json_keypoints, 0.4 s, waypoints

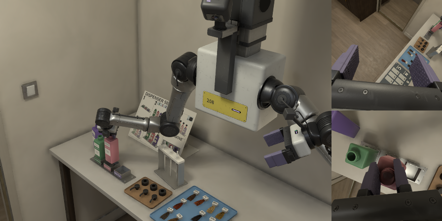R 131 -649 214, -46 -24 -86, -47 89 0, 27. L 390 354 687, 43 -75 -51, -86 -51 3, 94. Base. Camera 1307 767 1313, -66 -59 -46, -67 75 1
{"right": {"points": [185.6, -620.1, 317.1, 141.7, -670.0, 214.5, 120.0, -628.8, 214.3]}, "left": {"points": [338.5, 443.6, 748.2, 340.9, 324.7, 689.0, 438.7, 383.1, 685.4]}, "base": [0.0, 0.0, 0.000]}

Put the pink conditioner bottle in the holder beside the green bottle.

{"right": {"points": [190.4, -626.3, 312.1, 144.4, -672.9, 209.3, 125.6, -634.6, 209.2]}, "left": {"points": [338.0, 443.6, 747.9, 340.4, 324.6, 688.8, 438.2, 383.1, 685.0]}, "base": [0.1, 0.1, 0.000]}
